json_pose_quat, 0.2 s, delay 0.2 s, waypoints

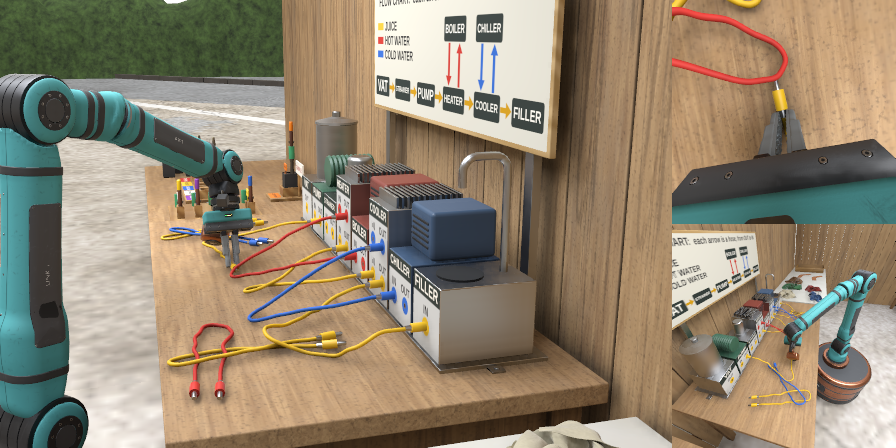R 495 289 18, 0 -40 -92, -100 1 0, 8. Base. Camera 180 -1420 536, 31 92 -24, 95 -32 -1
{"arm": {"position": [0.495, 0.289, 0.018], "rotation": [0.143, 0.687, -0.698, 0.144], "gripper": 0.008}, "base": [0.000, 0.000, 0.000]}

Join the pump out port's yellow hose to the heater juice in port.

{"arm": {"position": [0.501, 0.314, 0.063], "rotation": [0.148, 0.723, -0.660, 0.138], "gripper": 0.000}, "base": [0.000, 0.000, -0.001]}
